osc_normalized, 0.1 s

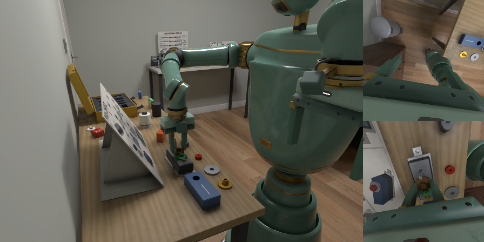R 453 -110 71, 0 1 -100, -100 -1 0, 33. L 369 347 275, 0 0 -100, 0 -100 0, 110. Base. Camera 717 570 476, -35 -86 -38, -92 38 -1

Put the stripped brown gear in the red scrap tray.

[0.003, 0.000, -0.005, 0.000, 0.000, 0.000, 0.85, 0.000, 0.000, 0.000, 0.000, 0.000, 0.000, -1.00, 0.000, 0.000, 0.000]
